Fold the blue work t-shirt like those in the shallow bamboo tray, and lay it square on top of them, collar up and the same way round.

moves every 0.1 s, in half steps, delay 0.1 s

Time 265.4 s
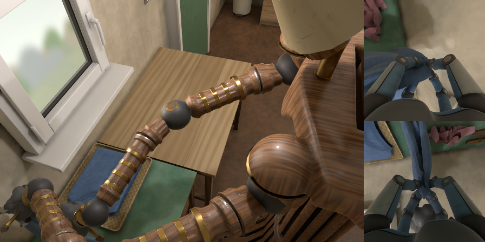C551 R372754337429570511433438459007t500484673i515500674m498511672r492498671e485689412 L328754353434575508429443459007t500515674i514501673m495488672r487500673e448665281

L504496502
hold
hold
hold
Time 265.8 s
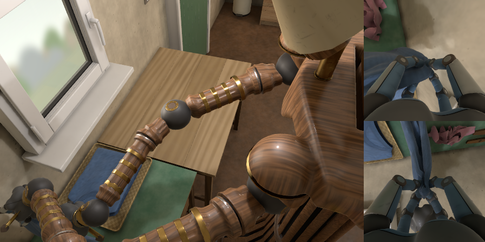C551 R372754337429570511433438459007t500484673i515500674m498511672r492498671e485689412 L328754353434575508429443459007t500515674i514501673m495488672r487500673e448665281

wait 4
R504506502502500500500 L504506502502500498500
R504516504504500498500 L506516502504500498500
R506522506504500498500 L506520504504502500500
R506520508504500500500 L504522506504502500500
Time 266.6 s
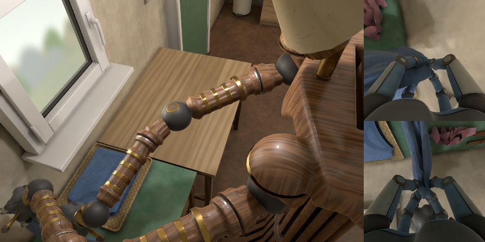C551 R372756338430570512432439458007t500484673i515500674m498511672r492498671e486690411 L329756353435576509428444459007t500515674i514501673m495488672r487500673e448667281

R508522512506500500500 L506522512506500498500
R510524518506500498500 L510524518506500498500
R512526522506500498500 L512526522506500498500
R513526526506500498500 L513526526506500498500
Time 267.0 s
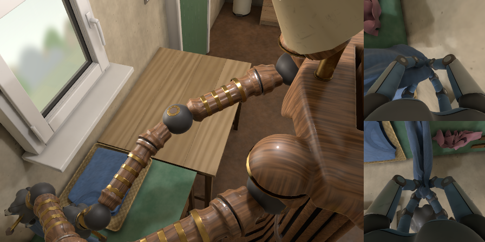C551 R373762340430570515432442456007t500484673i515500674m498511672r492498671e487692410 L329762355436576513427447457007t500515674i514501673m495488672r487500673e448671281

R513526526506500498500 L511526526506500500500
R513528526 L511528524504500500500e492528520
R515530524504500498500 L512530522504500498500e492526520
R513530524e504512498 L513530524e492526518
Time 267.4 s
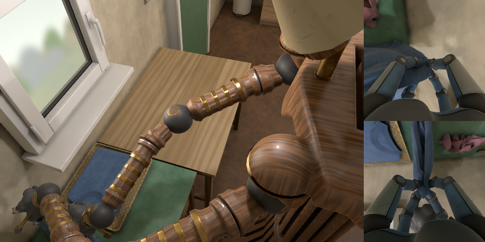C551 R375768345431571518431445453007t500484673i515500674m498511672r492498671e487696414 L331768360437576516427449454007t500515674i514501673m495488672r487500673e448676283

R511530524502502500500 L513530524502500500500e494528522
R511530524502502500500 L511530524502500500500
R512534522 L510534520
R512534522 L510534520
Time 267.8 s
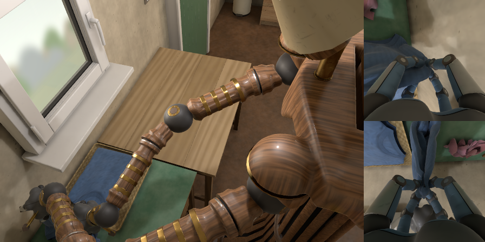C551 R377776350432571520430446453007t500484673i515500674m498511672r492498671e487699416 L333776365438577517426451453007t500515674i514501673m495488672r487500673e447681286

R512534520 L510532520
R510532520 L510532520
R510532520 L510532518
R510532518 L510532518
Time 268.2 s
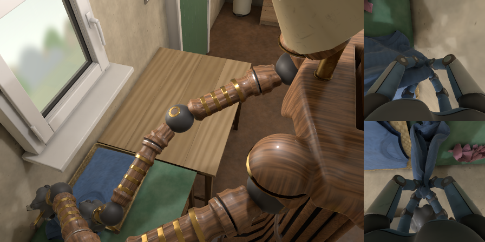C551 R378784354432571520430446453007t500484673i515500674m498511672r492498671e488704420 L334784369438577517426451453007t500515674i514501673m495488672r487500673e447687290

R508530518498498502500 L510532518498500502500
R508528518496500502500 L508528518496500502500
R508516512496500500500 L506516512496500502500
R506502504e500498496 L504502504
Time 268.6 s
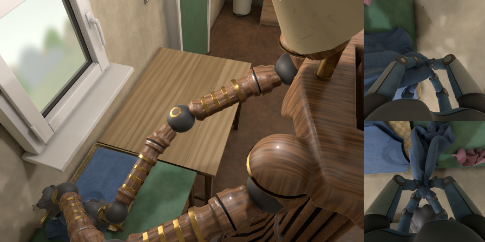C551 R379791358432570519431445453007t500484673i515500674m498511672r492498671e489708423 L336791373438576516427450454007t500515674i514501673m495488672r487500673e446693294

Re500494490
hold
hold
hold
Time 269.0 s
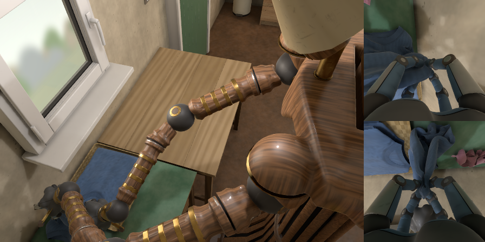C551 R380792358432571518431445453007t500484673i515500674m498511672r492498671e488708424 L336792373437576516427449454007t500515674i514501673m495488672r487500673e446693294

hold
hold
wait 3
R506510508492500504500 L506510508494500502500
R508524516486500506500 L508524516486500504500
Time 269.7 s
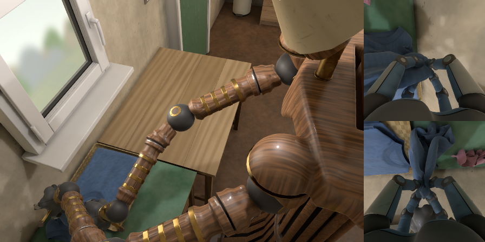C551 R380792358431571517431444454007t500484673i515500674m498511672r492498671e488708424 L336792373437576515427449455007t500515674i514501673m495488672r487500673e446693294

R511528524484500506500 L511530524482500506500
R510526522482500506500 L511526524482500506500
R510524522480500506500 L510524522480500506500e489514558
R512524522478500508500 L510522518478500508500e487512564
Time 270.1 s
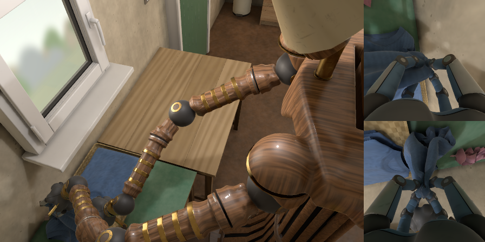C551 R381798362428569509434436461007t500484673i515500674m498511672r492498671e489713434 L337798378434575506429441462007t500515674i514501673m495488672r487500673e445697302

R510522522474500509500 L510520522474500511500r530500477e493518566
R513522524472500509500 L513520524472500511500e494520574
R511516524472500511500 L513516526472500511500e496520576
R511516524472498511500 L511514524472500509500
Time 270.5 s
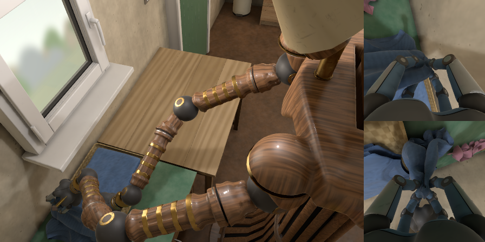C551 R382803366424565497438426475007t500484673i515500674m498511672r492498671e493720447 L339803381429570492434429475007t500515674i514501673m494489672r487500673e443699314

R510514522474498511500e527536547 L510512522474500509500
R510510520476500509500e527532539 L510510520474498509500
R510510520476500509500e531536535 L510510520476498509500
R510510520476500509500 L510508520478500508500
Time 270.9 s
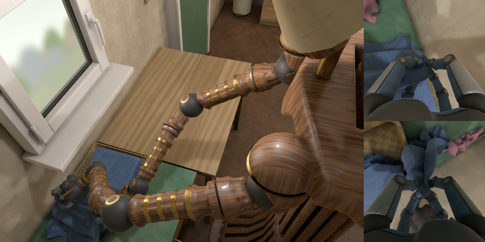C551 R384806370420558485443418490007t500485673i515501674m498511672r492498671e499728458 L340806386425562479438422489007t500515674i514501673m494489672r487500673e443702328

R510510520478500508500 L510508520478500508500
R510506520478498508500 L508506520478500508500
R508504520478498508500 L508504520478500508500t500480486
R508504518480500508500 L510502516480500508500
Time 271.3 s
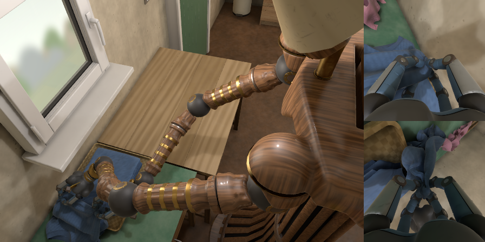C551 R385808374417550475448415504007t500485673i515501674m498511672r492498671e507737466 L341808389421554470443418502007t500515674i514501673m494489672r487500673e445707341

R506502510 L508500510488500504500
R504498504
hold
hold
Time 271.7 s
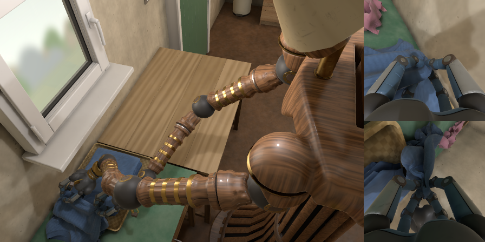C551 R386808376416546472450414509007t500485673i515501674m498511672r492498671e512742468 L342808391420549466445417508007t500515674i514501673m494489672r487500673e448709348

hold
hold
R504498502498500500500
hold
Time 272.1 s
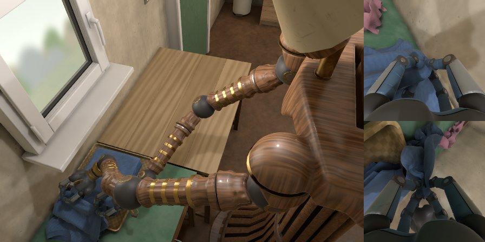C551 R386808376416546472450414509007t500485673i515501674m498511672r492498671e512742468 L342809391420549466445417508007t500515674i514501673m494489672r487500673e448709348

hold
R502496500e492498500 Le502508512
Re490502504 Le500510508
R502496502e490508506 L502496502e498512504
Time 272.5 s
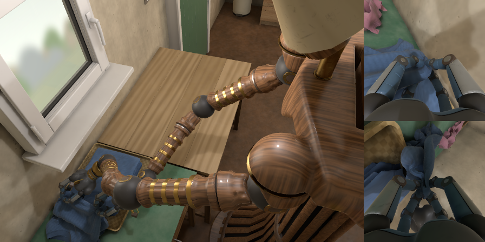C551 R386808376416546472450414510007t500485673i515501674m498511672r492498671e512742468 L342809391420549466445417507007t500515674i514501673m494489672r487500673e447709348

Re490510508 Le496512502
Re490512508 Le496514500
Re490514508 Le494514498
Re490516510 Le494516498
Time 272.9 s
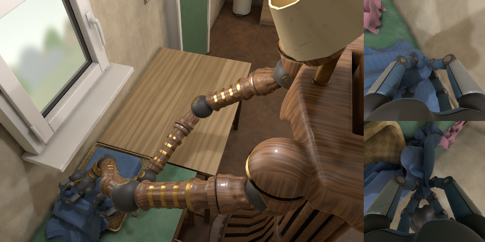C551 R386808376416546472450414510007t500485673i515501674m498511672r492498671e511745471 L342809391420549466445417508007t500515674i514501673m494489672r487500673e446710346

Re488516510 Le494516496
Re488518512 L504496500e494518496
Re488520512 Le492518494
Re486520512 Le494518494
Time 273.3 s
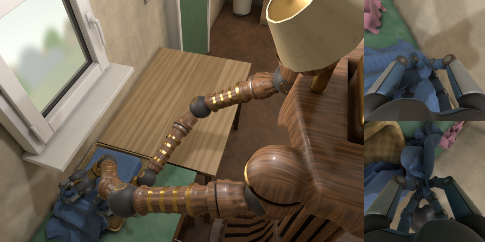C551 R386808376416546472450414510007t500485673i515501674m498511672r492498671e509749474 L342808391420549466445417508007t500515674i514501673m494489672r487500673e443712342

Re486520510 Le494520496
Re488520510 Le494520498
Re488520510 Le496520498
Re488520510 Le496520498
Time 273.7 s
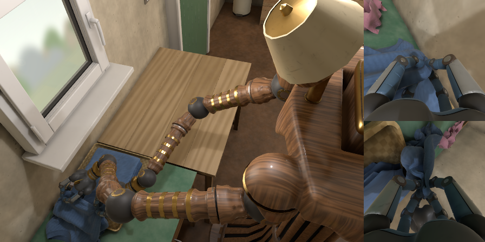C551 R386808376416546472450414510007t500485673i515501674m498511672r492498671e507753477 L342808391420549466445417508007t500515674i514501673m494489672r487500673e441715339

Re488520508 Le496522498
Re488520508 L502496502e496522498
Re488520508 Le496522498
Re488520508 Le496520500
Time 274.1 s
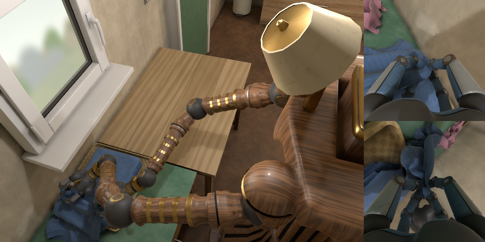C551 R386808376416546472450414510007t500485673i515501674m498511672r492498671e505758479 L342808391420550466445417508007t500515674i514501673m494489672r487500673e440718336

Re488518508 Le496520500
Re488518506 Le496522498
Re490518506 Le496522498
Re490518506 L502498500e498522502
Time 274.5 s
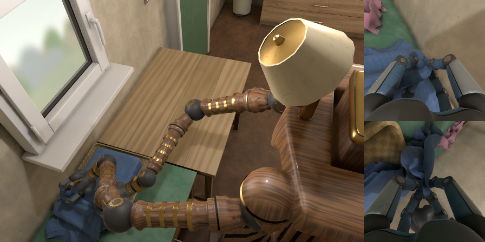C551 R386808376416546472450414510007t500485673i515501674m498511672r492498671e503762482 L342808391420550466445417508007t500515674i514501673m494489672r487500673e439720333

Re490516506 Le498520500
Re490516506 Le498522500
Re490514504 Le500518504
Re494512502 L502498502e500516506
